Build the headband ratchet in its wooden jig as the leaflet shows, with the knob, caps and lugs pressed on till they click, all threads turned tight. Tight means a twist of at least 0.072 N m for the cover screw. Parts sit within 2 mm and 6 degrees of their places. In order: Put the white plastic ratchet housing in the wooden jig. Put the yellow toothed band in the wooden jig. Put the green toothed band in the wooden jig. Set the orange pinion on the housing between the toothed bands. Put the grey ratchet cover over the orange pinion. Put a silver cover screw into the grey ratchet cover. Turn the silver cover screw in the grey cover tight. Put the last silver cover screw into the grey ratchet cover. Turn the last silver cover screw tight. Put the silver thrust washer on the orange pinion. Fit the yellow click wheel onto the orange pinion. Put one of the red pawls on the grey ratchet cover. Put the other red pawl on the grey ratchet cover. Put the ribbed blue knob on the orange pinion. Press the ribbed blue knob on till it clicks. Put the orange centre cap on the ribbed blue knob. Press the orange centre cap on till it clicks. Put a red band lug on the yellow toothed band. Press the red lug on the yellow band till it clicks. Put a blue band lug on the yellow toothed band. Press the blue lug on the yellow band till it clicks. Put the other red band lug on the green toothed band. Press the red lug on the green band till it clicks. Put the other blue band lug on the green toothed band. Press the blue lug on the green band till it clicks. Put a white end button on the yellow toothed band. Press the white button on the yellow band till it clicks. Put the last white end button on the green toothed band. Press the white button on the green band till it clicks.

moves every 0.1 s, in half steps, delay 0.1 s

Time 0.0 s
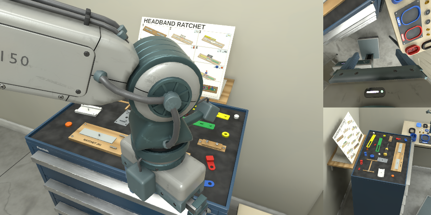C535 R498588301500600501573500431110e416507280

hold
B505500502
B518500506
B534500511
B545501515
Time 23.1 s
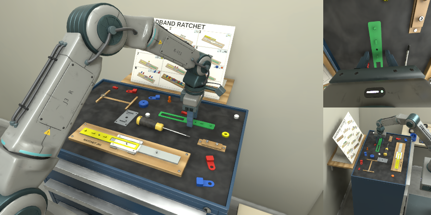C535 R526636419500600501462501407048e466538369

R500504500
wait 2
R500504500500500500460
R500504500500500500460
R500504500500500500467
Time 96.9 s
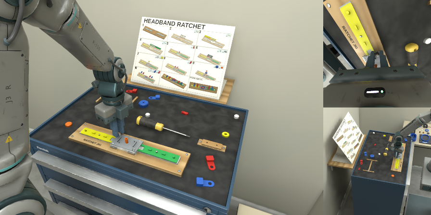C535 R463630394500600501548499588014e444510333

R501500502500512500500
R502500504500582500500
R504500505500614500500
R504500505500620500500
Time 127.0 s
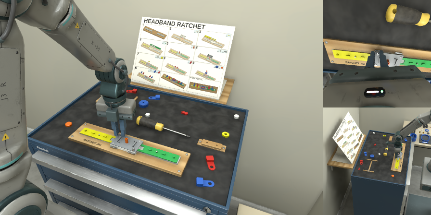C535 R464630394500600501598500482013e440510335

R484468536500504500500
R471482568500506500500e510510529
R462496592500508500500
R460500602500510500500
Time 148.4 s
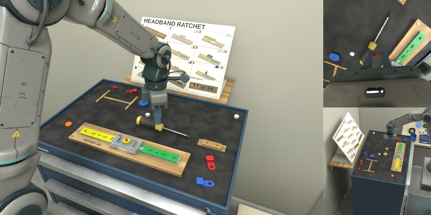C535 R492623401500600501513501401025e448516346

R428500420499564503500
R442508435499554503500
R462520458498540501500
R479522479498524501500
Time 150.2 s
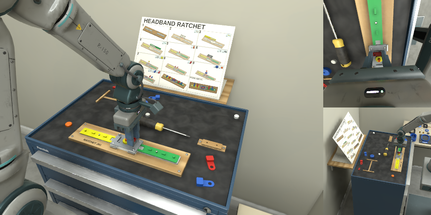C535 R476628384500600501462501408025e438509333

hold
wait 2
R499500498
hold
R500500500500500500510
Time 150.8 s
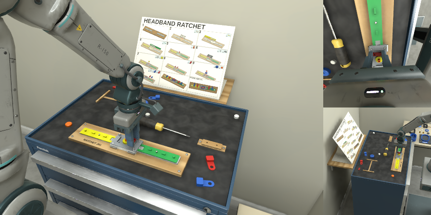C535 R476629384500600501462501408025e438509333

R500500500500500500507
hold
hold
R499496503
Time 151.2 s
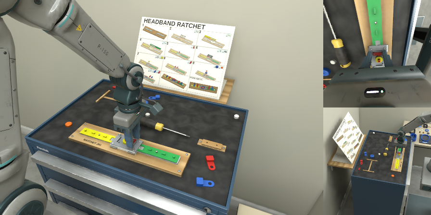C535 R476629384500600501462501408032e438509333

R495480513500494500500
R492466529500486500500
R482472560500472500500
R472488589500460500508
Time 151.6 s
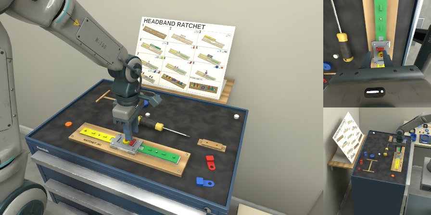C535 R475624388500600501469501405032e437509332

R466500608500454500500
R466500608500454500500
R466500608500454500500
R466500608500454500500
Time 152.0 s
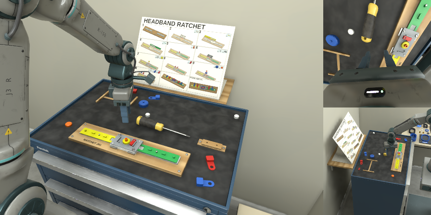C535 R466623414500600501507501400040e438514348

R466502608500454500500
R466500608502454499500
R466500608502454499500
R466500608500454500500
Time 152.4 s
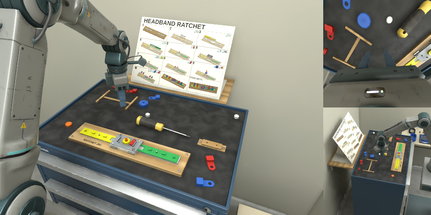C535 R459623438500600501541500409040e440523363

R466502608500454500500
R467502607502454499500
R466500608502454499500
R466500608500454500500
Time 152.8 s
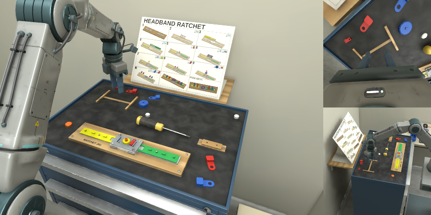C535 R452623458500600501567500425040e440532375

R468508600500456500500
R474518588502460499500
R481526561502470499500
R492532533502482499500
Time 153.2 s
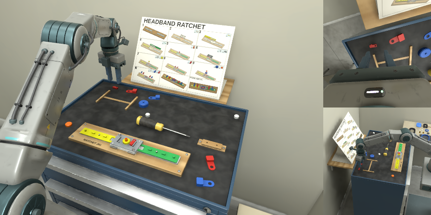C535 R445627480501600500588499452040e439555393

R496520515503492501500
hold
R500498500
R501498497500500500500
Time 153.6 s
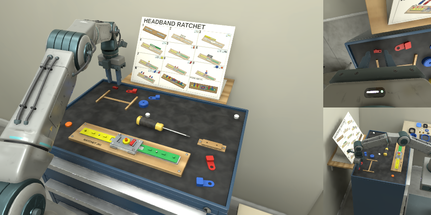C535 R445629482500600501589500455040e439558394

R502500499
R499510498500502500500
R497520495500504500500
R497522495
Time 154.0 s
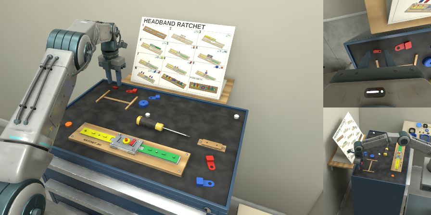C535 R445631481500600501589500454040e439558394

R500518496500502500500
R502514499
R500510500
R500504500
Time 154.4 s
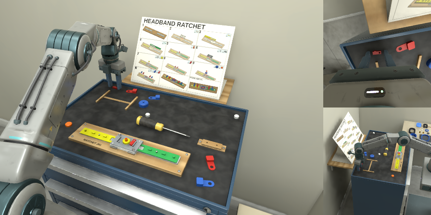C535 R445635481500600501588500453040e439558395

hold
hold
R500500500500500500460
hold
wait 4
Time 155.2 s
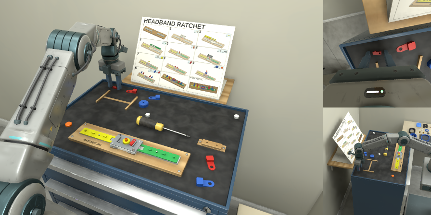C535 R445635481500600501588500453039e439558395

hold
hold
R501486497500502500500
R503464492500504500500
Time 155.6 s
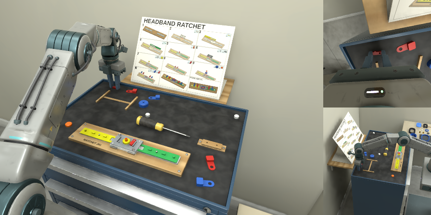C535 R445634481500600501588500453025e439558394

R506446471500514500500
R513444440500530500500
R518454413500542500500
R522474398500546500500
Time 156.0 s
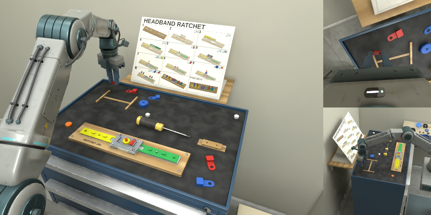C535 R447624472501600501580500440025e439548388

R524490393500546500500
R524498393498546501500
R523500391498548501500
R523500391500548500500
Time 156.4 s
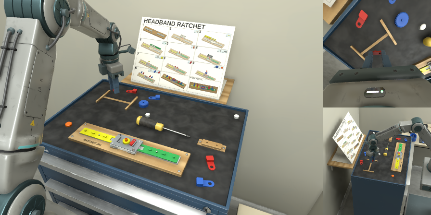C535 R451622449501600501554501416025e438529371

R523500391500546500500
R524500393498546501500
R522500394498546501500
R522500394498546501500
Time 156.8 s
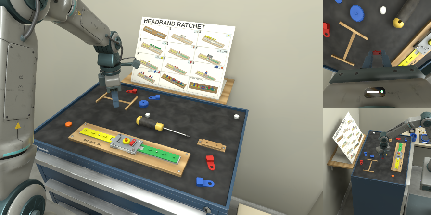C535 R457622425501600501521501402025e436518355

R523498391500546500500
R524500393500546500500
R521500396498546501500
R520502404498542501500
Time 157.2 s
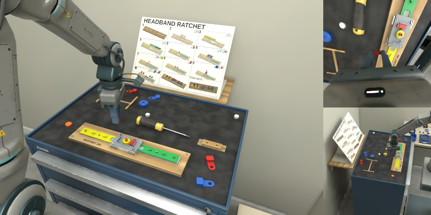C535 R461623401501600501486501401025e434511339

R516508423500534500500
R511518450500524500500
R506520475498514501500
R503512492498506501500
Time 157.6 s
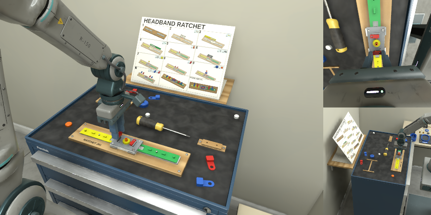C535 R464626387500600501462501407025e433508329

hold
hold
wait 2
R500502500
R500504500502502499500
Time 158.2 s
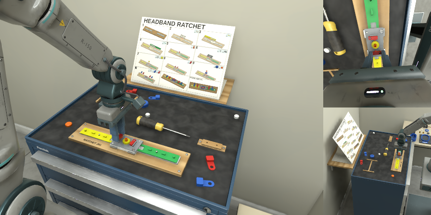C535 R465626387500600501462501408025e434508329

R500506500
R500506500500500500500
R500506500
R500506500
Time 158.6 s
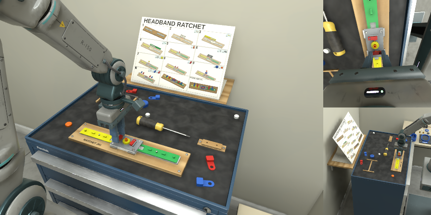C535 R464627386500600501461501408025e434508330

R502506499
R502506499
R500506500
hold
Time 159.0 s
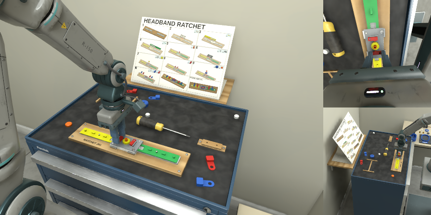C535 R465629386500600501461501408025e434509331

hold
hold
R500500500500500500510
R500500500500500500507
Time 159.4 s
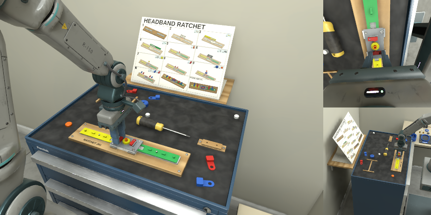C535 R465629387500600501461501408035e434509331

hold
hold
R503492507
R505478520
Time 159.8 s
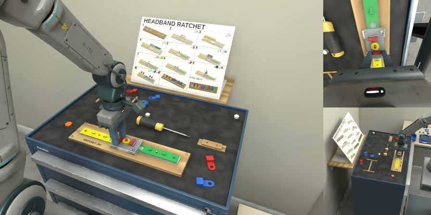C535 R465629387500600501461501408032e434509331

R511476546
R519488575
R524498595500500500520
R526500603
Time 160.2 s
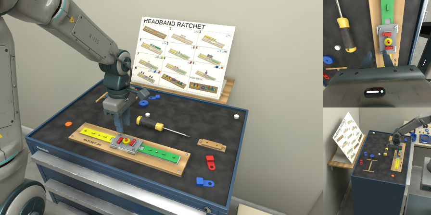C535 R468625402500600501461501408050e436512341

R526500603e525534575
R526500603
R526500603
R524500604
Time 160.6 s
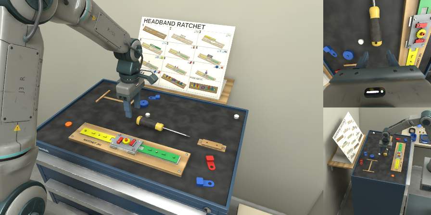C535 R474625424500600501461501408052e441520357

R524504600
R523508589
R518514569
R510524544
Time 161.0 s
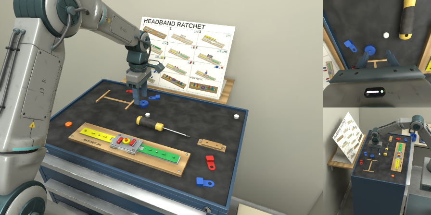C535 R478627444500600501461501408052e445531371

R507522523
R502510508
R500502500
hold
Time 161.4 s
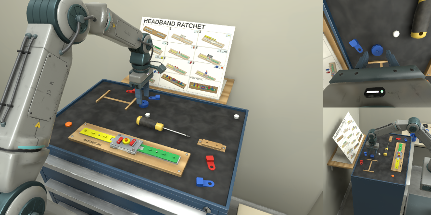C535 R479629447500600501461501408052e446533374

hold
R502514499
R502526499
R502530499
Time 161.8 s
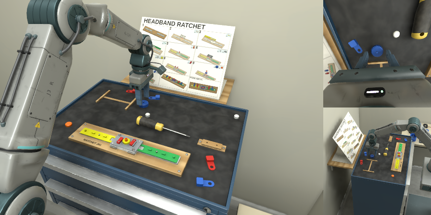C535 R479632447500600501461501408052e446534375

R500524500
R500516500
R500510500
R500506500
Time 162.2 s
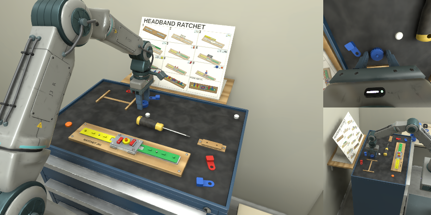C535 R480636447500600501461501408052e447536376

hold
hold
R500504500500500500460
R500504500500500500460
R500504500500500500460
